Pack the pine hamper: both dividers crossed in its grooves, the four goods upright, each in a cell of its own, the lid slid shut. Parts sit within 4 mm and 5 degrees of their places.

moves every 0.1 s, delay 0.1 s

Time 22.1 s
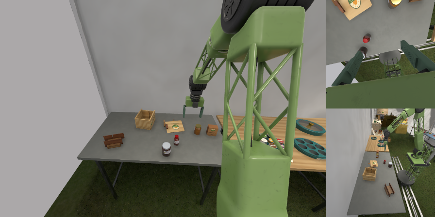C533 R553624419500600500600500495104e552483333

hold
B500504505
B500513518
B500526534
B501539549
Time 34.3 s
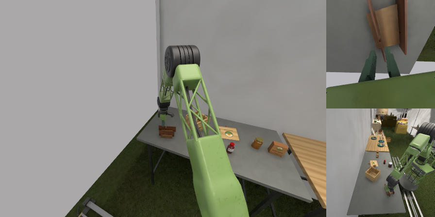C533 R503678454500600500489500401023e520525384

R501516499
R500511500
R500506500
hold
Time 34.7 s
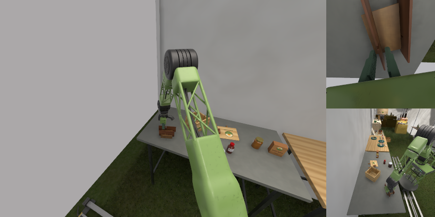C533 R503683453500600500489500401023e520528386

R500500500
hold
R500500500500500500476
hold
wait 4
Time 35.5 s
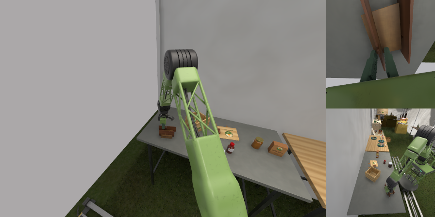C533 R503683453500600500489500401007e520528386

hold
hold
hold
hold
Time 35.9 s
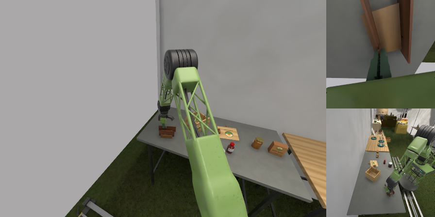C533 R503683453500600500489500401002e520528386

R500492500
R500481501
R503464501
R510453502500498499500
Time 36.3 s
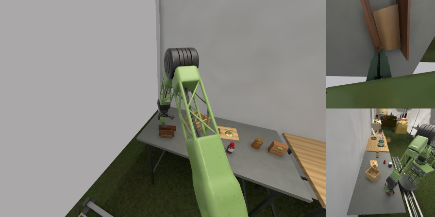C533 R503678454500600500489500401002e521523382

R524449503500494500500
R537455506500491500500
R548467508500488500500
R555477510500486500500
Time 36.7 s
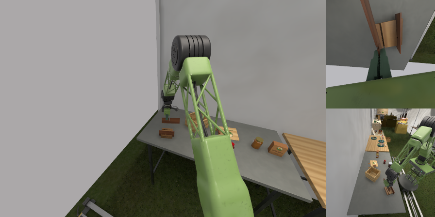C533 R515657456500600500499500400002e532512374

R560486511500485500500
R561492511500485499500
R561497511500485499500
R561500511500485500500
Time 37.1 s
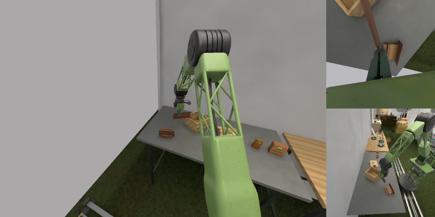C533 R541651460500600500522500402002e548511374

R561500511500485500500
R558500510500486499500
R550500509500488499500
R540500507500490500500
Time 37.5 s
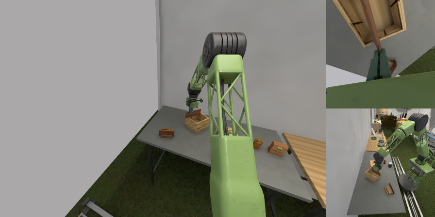C533 R567652465500600500542500409002e562514377

R527500504500493500500
R516500503501496499500
R507500501
hold
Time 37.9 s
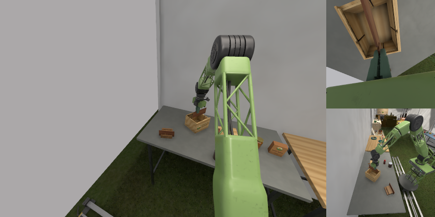C533 R578651467500600501551500414002e567515377

hold
hold
hold
R501505501499499500500
R502510501
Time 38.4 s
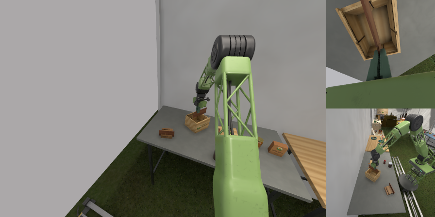C533 R578652467501600500551500414002e567515378

R501513501
R499511499
R497509498
R496509498
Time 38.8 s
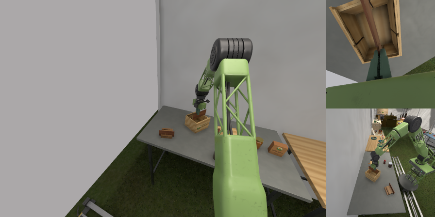C533 R578657466500600500551500414002e567518380

R497509498
R499512499
R500514500
R500513500
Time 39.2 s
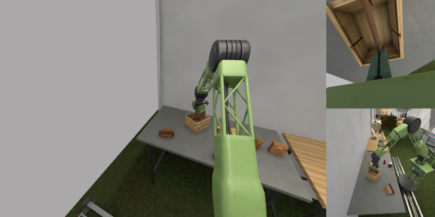C533 R577662466501600500551500414002e567520382

R500508500
hold
hold
R500508500
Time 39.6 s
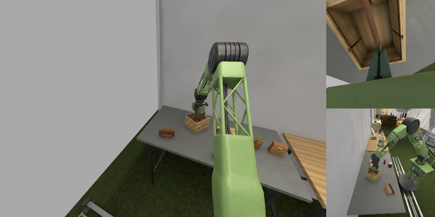C533 R577664466501600500551500414002e567521383

R500518500
R500530500
R500536500
R500531501501500500500
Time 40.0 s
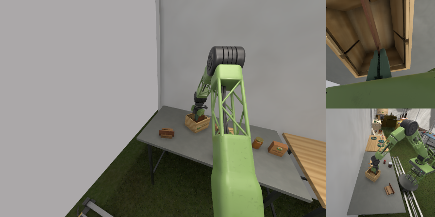C533 R577674466500600500551500414002e568525387

R500522500
R500514499
R500511500
R500506500
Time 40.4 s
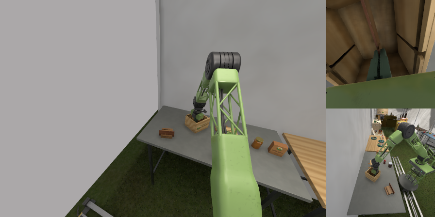C533 R577683466500600501551500414002e568531392

hold
hold
hold
R500500500500500500510
hold
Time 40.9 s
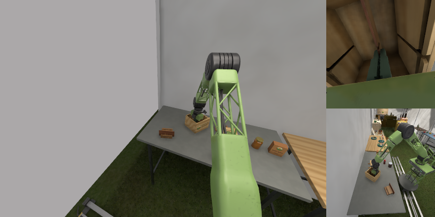C533 R577684466500600501551500414002e568532392

hold
hold
hold
hold
hold
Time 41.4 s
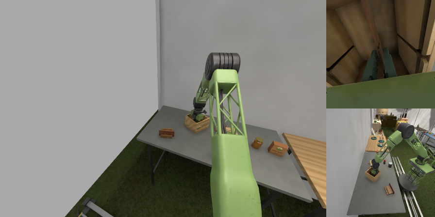C533 R577684466500600501551500414016e568532392

hold
R500492500
R500481500
R500464500
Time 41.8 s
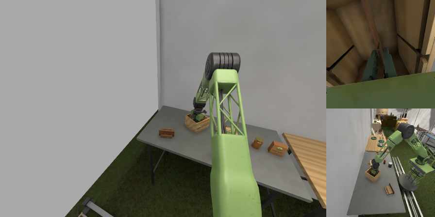C533 R577681466500600501551500414016e568529390

R500451500
R499444499
R496447499500501500500
R489463498499503500500
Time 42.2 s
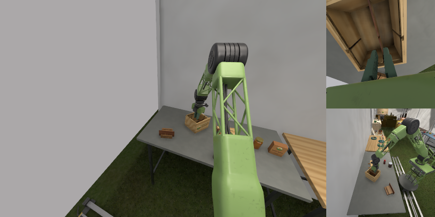C533 R577663466500600501551500414016e567520382

R481479495499505500540
R469496492500508500540
R457508488500511500540
R447514486500512500529
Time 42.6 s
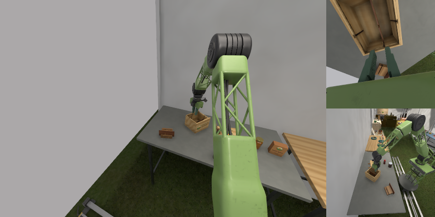C533 R566653463501600501542500409037e558513376

R443515485500513501500
R442514484500514501500
R442515484500515500500
R441516484500515500500
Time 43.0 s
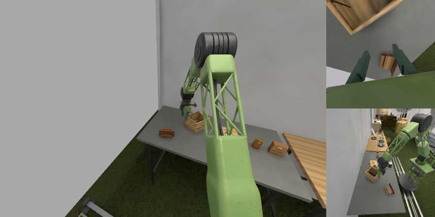C533 R541660456500600500523500403059e544513376

R441515484500514501500
R443515484499514501500
R445514485499513500500
R452513487500511500500
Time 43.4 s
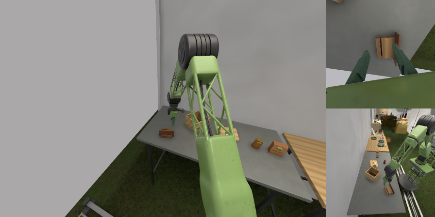C533 R516666449500600500501500400059e528515376

R461511489500509501500
R474506492500507501500
R485503496500504500500
R493501499
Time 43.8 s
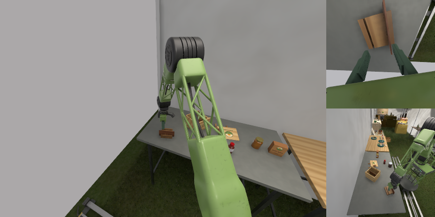C533 R501670445500600500489500401059e520516375

R498501500
hold
hold
hold
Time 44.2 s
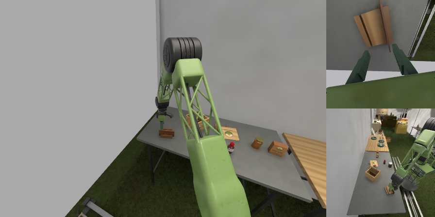C533 R500670445500600500488500401059e519517376

R502503494500500501464
R504508488
R504514486500500500500
R504519487
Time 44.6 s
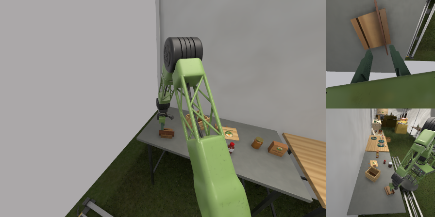C533 R501673442499600500488500401038e520516375

R503521491
R501519496
R500516499
R500511500
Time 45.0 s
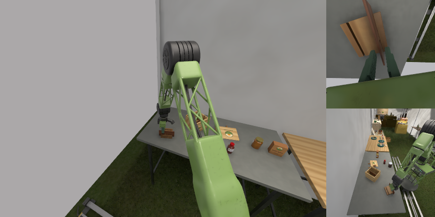C533 R502682439500600500488500401023e519521379

R500505500
hold
hold
hold
R500500500500500500476
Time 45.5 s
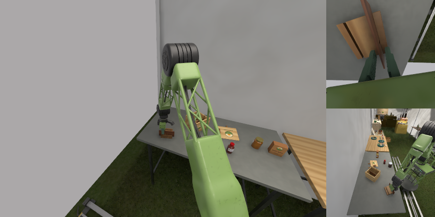C533 R502683439500600500488500401023e518522380

hold
hold
hold
hold
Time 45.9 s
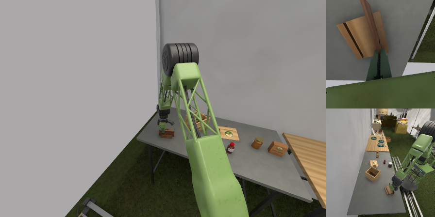C533 R502683439500600500488500401003e518522380

hold
hold
hold
R500492500
R501480500
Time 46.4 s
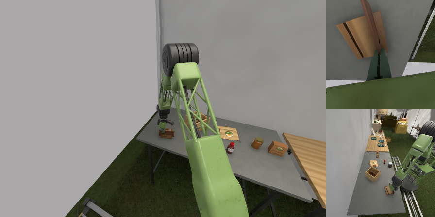C533 R502683439500600500488500401002e519521379

R503463500500498500500
R508450502500494500500
R519446506501485500500
R531451510501476500500
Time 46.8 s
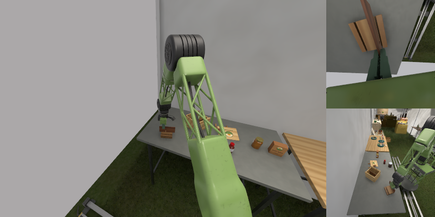C533 R505666439500600500495500400002e524509369

R539466513501470501500
R542480514501468501500
R542489514502468500500
R541494513502468499500
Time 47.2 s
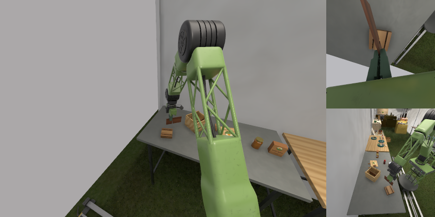C533 R522652445498600502539503408002e536504365

R541498513502468499500
R541501514502468500500
R540500513503469500500
R541499513503468499500
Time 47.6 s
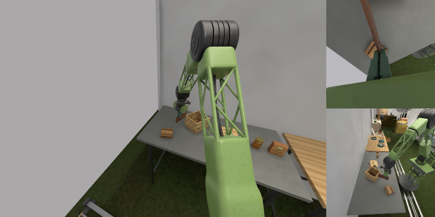C533 R540651451497600504578505437002e547505368

R542500514503467498500
R543501514503467498500
R542500513503468499500
R542500513503468499500
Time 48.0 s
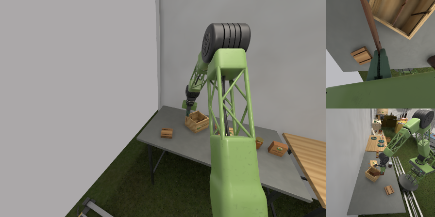C533 R558651457496600506598505482002e558508370

R542500514503467498500
R542500514503467498500
R537500512503471498500
R531500510502476498500
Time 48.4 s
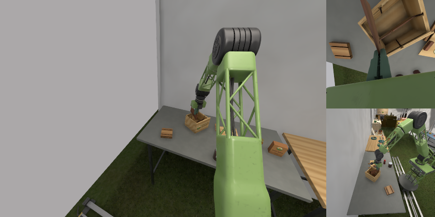C533 R576651462494599508595503530002e569511373

R521500506502483498500
R513500504502490499500
R507499502501495499500
hold
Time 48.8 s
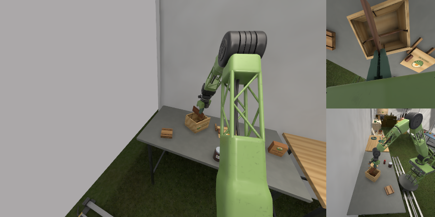C533 R585651465494599510586500550002e573512373

hold
hold
hold
R499505500
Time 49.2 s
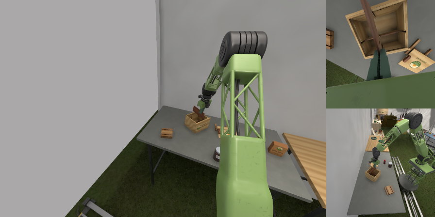C533 R585651465495599509586500551002e573512373

R498509499
R499511500
R500510499
R501509498
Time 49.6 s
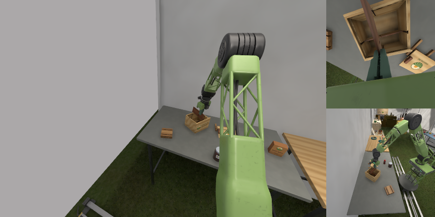C533 R584655465495599509586500551002e573514375

R502507496499500500500
R502509498495500498500
R500514501491500495500
R499516502493500495500
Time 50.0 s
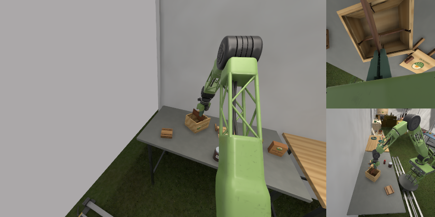C533 R585660464498600503586501551002e572518379

R500513500497500498500
R500507499
hold
hold
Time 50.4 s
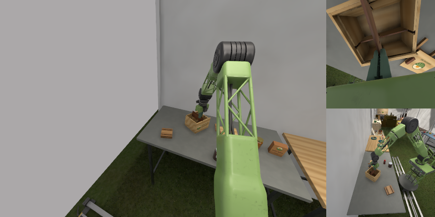C533 R585664464500600500586501551002e572520382

hold
R500508501
R500518501
R500530501
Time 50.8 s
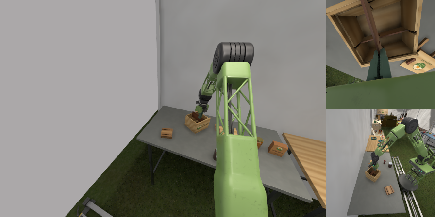C533 R585667465500600500586500551002e572522384

R500537500500500499500
R500533501
R499524500
R500514499
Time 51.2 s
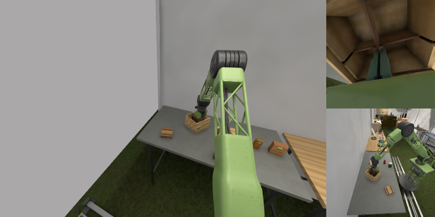C533 R585681465500600500586500551002e573530390

R500510500
R500506500
hold
hold
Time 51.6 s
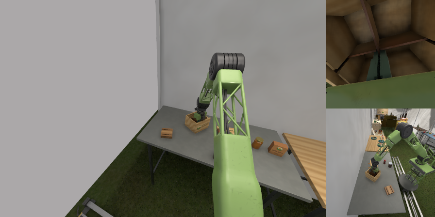C533 R585684465500600500586500551002e573532391

hold
R500500500500500500510
hold
hold
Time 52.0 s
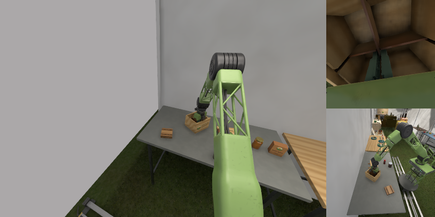C533 R585684465500600500586500551016e573532391

hold
hold
hold
hold
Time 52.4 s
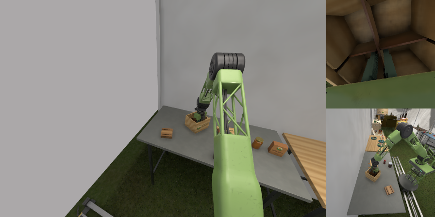C533 R585684465500600500586500551016e573532391

hold
hold
R500491500
R500480500
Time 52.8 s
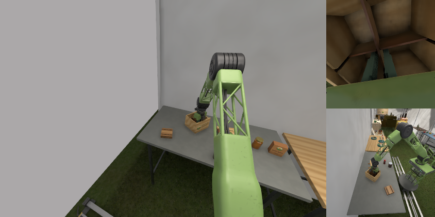C533 R585682464500600500586500551016e573531390

R500462500
R500449500
R499442499500501500500
R499446498500502500500
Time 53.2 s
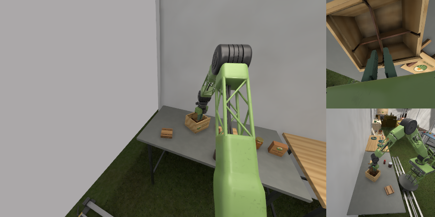C533 R584662465500600500586500550016e571520381

R498462496500506500500
R497478492500511500540
R494497487499518501540
R492510481500524501540
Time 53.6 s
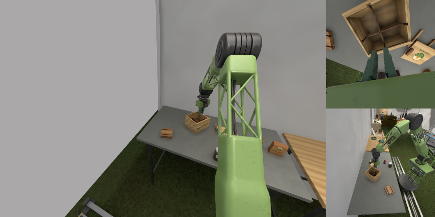C533 R583651461500600500594500535024e570513375

R491515481500525500540
R492513482500523500540
R494510488500517500540
R497506492500510500531
